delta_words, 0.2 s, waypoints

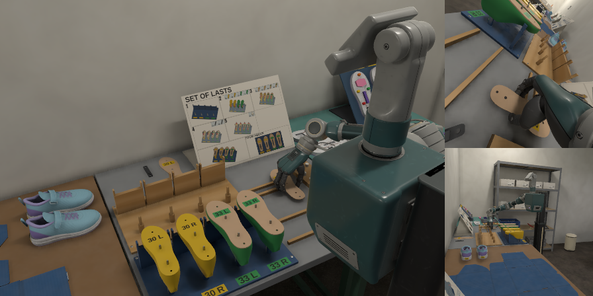R 213 872 1116, -1 100 0, -90 -1 -43, 44, tips 15 16 124, 23 75 125, 6 75 125, -10 40 60, -21 40 54. Base. Camera 880, -1 53 85, 100 3 0

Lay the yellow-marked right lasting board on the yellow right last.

R left 1 up 10 close 15t501512498i499493499m500494498r500501498l500500499
